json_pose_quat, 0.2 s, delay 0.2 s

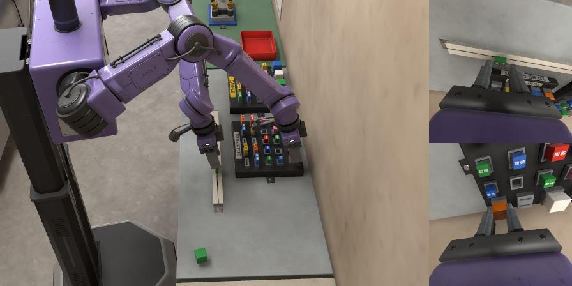R 622 -186 924, 27 -5 -96, 18 98 0, 27. L 385 -153 926, 23 -5 -97, 18 98 0, 39. Base. Camera 176 -1152 1987, 15 70 -70, 98 -21 -1
{"right": {"position": [0.622, -0.186, 0.924], "rotation": [0.136, 0.090, 0.987, -0.013], "gripper": 0.027}, "left": {"position": [0.385, -0.153, 0.926], "rotation": [0.115, 0.091, 0.989, -0.012], "gripper": 0.039}, "base": [0.000, 0.000, 0.000]}

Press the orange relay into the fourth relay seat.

{"right": {"position": [0.623, -0.187, 0.926], "rotation": [0.128, 0.090, 0.988, -0.012], "gripper": 0.017}, "left": {"position": [0.389, -0.154, 0.925], "rotation": [0.113, 0.091, 0.989, -0.012]}}
